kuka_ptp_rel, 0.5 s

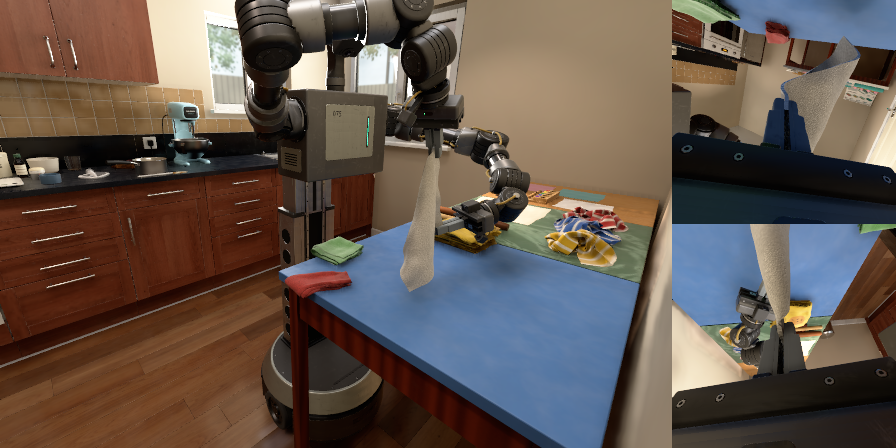R joints 116 31 -95 96 -65 42 63, 514 -104 1195, -14 51 -85, -96 -27 -1, 3. L joints 78 22 -102 77 -22 55 53, 505 -25 990, -45 -85 -27, 89 -46 -1, 3. Torso joints 765. Base. Camera 905 -738 1266, -71 62 -33, 66 75 2

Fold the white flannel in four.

R: PTP_REL {A1 -5.76, A2 5.92, A3 4.13, A4 2.05, A5 5.52, A6 -0.67, A7 3.33}
R: GRIP(0.1)
L: PTP_REL {A1 7.05, A2 7.38, A3 0.22, A4 13.59, A5 -5.64, A6 -15.69, A7 5.67}
L: GRIP(0.5)
